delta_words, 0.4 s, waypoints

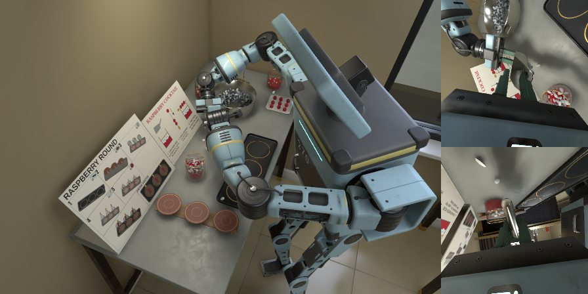R -31 991 1030, 11 54 -83, 99 0 13, 15. L -19 888 954, -9 69 72, 9 72 -69, 22. Base. Camera 1970, 1 74 68, 100 -1 0

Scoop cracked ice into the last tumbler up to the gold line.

R right 0 tipaway 0 close 15 L right 4 up 32 near 28 B500500500
